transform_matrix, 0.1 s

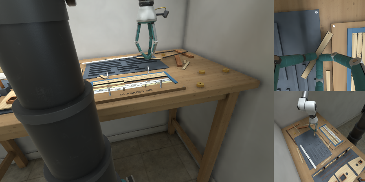R 361 -323 890, 1 -2 -100, -77 64 -2, 2, tips 0 -13 199, 4 2 199, -4 2 199. Base. Camera -240 -78 1070, 84 -25 -49, -32 -95 -6
matrix: -0.639 -0.769 0.012 0.361 -0.769 0.638 -0.022 -0.323 0.009 -0.023 -1.000 0.890; gripper: 0.002; thumb: 0.000 -0.013 0.199; index: 0.004 0.002 0.199; middle: -0.004 0.002 0.199
base: 0.000 0.000 0.000

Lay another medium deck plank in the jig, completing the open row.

matrix: -0.464 -0.885 0.027 0.325 -0.885 0.463 -0.046 -0.255 0.028 -0.046 -0.999 0.892; gripper: 0.006; thumb: 0.000 -0.002 0.195; index: -0.011 -0.007 0.192; middle: 0.011 -0.006 0.192
